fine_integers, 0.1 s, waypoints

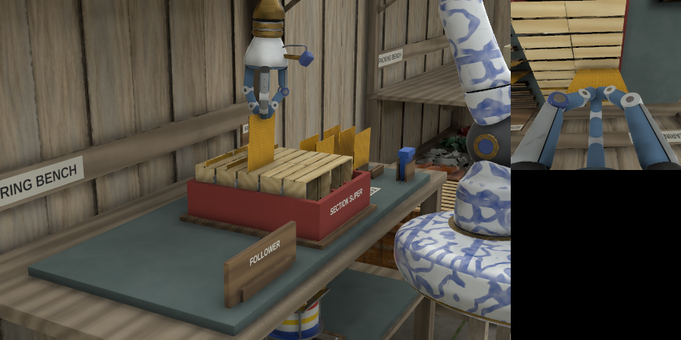R 487 138 1110, 5 2 -100, 53 85 4, 0, tips 0 -8 146, 6 3 146, -8 5 147. Base. Camera -204 1318 1373, 50 -82 -27, -86 -51 -1
48653,13769,110953,8553,29751,511,0,0,-779,14587,627,299,14580,-775,462,14681,0,0,0

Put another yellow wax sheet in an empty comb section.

48668,13462,110631,8774,29728,633,0,0,-103,14226,-445,-108,13920,388,-202,13992,-29,-71,0
